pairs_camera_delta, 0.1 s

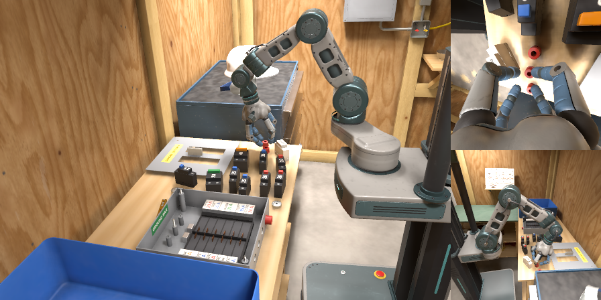R 153 -43 1419, 35 85 40, -55 -16 82, 37, tips 0 -28 157, 28 0 157, 0 28 157, -27 0 157. Base. Camera 704, -6 -88 -47

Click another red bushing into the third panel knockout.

position x=+1 y=+15 z=+7 rotation rx=+0.1 ry=+0.0 rz=+0.0 grip=+1 thumb thumb_x=+0 thumb_y=+0 thumb_z=+0 index index_x=+0 index_y=+0 index_z=+0 middle middle_x=+0 middle_y=+0 middle_z=+0 ring ring_x=+0 ring_y=+0 ring_z=+0 | base forward=+0 left=+0 turn_left=+0.0
